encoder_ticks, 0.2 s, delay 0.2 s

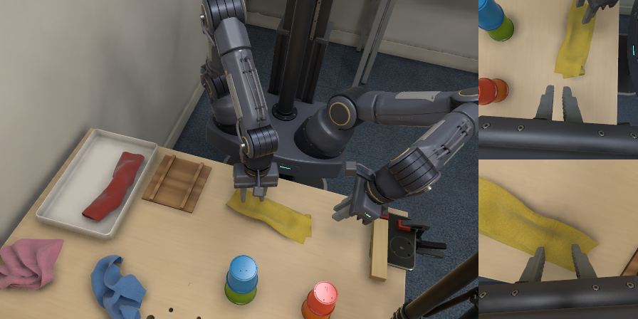R joints -46 37 -15 102 -10 54 17, 396 7 52, 0 0 -100, 39 -92 0, 40. L joints 58 40 85 90 -35 85 -62, 450 226 170, 0 -43 -90, -100 0 0, 13. Torso joints 325. Base. Camera 1049 124 988, -63 -16 -76, -31 95 6
1524,2470,1882,3205,1938,2660,2240,40,2710,2498,3017,3070,1651,3011,1338,13,325,0,0,2048

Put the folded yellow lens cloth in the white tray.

1498,2458,1828,3235,1967,2640,2398,40,2710,2498,3017,3070,1651,3011,1337,13,325,0,0,2048
